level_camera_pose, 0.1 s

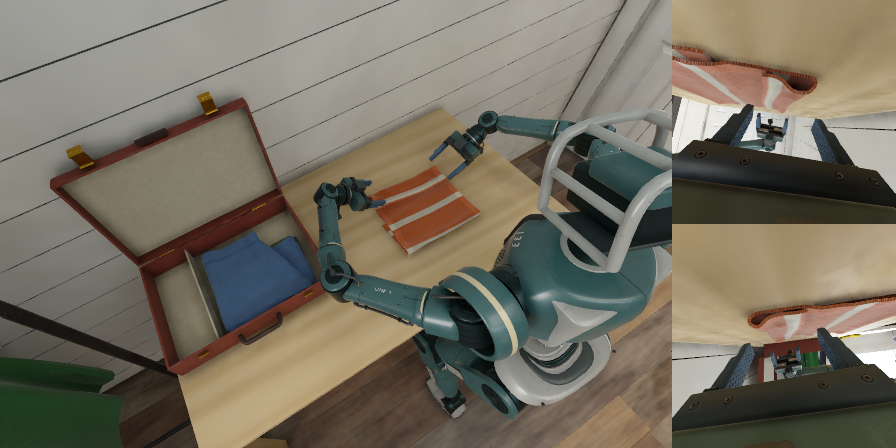R 287 957 835, -74 54 -40, 52 7 -85, 89. L 45 943 724, 73 54 41, -45 -7 89, 82. Base. Camera 1006, -8 84 54, 100 9 0
R572739459426554460552507415089 L511736431573554541455493589082 B500500500

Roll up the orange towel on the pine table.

R570741458426554459551505414092 L512738432574553541454496588082
